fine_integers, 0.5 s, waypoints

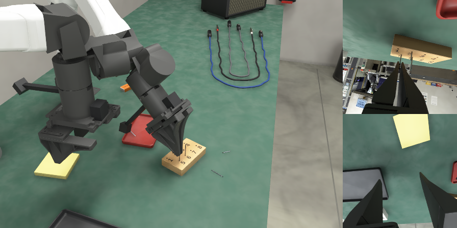R 270 13 114, 2 -3 -100, -10 99 -3, 75. L 452 152 47, 71 -19 -68, 25 97 -1, 5. Camera 632 -357 523, -29 77 -57, 93 36 1
26999,1319,11432,-1614,31165,-499,7500,45163,15239,4656,2882,23029,-1398,520

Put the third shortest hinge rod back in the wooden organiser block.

26977,1316,11415,-1619,31169,-505,7500,45208,15214,4726,2893,23089,-1328,1291
